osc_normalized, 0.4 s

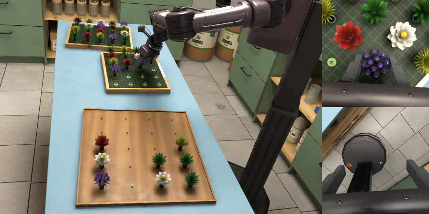R 308 -156 205, 0 0 -100, 0 -100 0, 110. L 554 130 58, 41 -9 -91, -23 -97 0, 45. Base. Camera -7 1368 780, 27 -77 -57, -90 -42 14

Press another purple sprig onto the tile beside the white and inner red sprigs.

[-0.007, -0.001, 0.002, 0.000, 0.000, 0.000, -1.00, -0.008, -0.001, -0.115, 0.000, 0.000, 0.000, 0.42, 0.000, 0.000, 0.000]
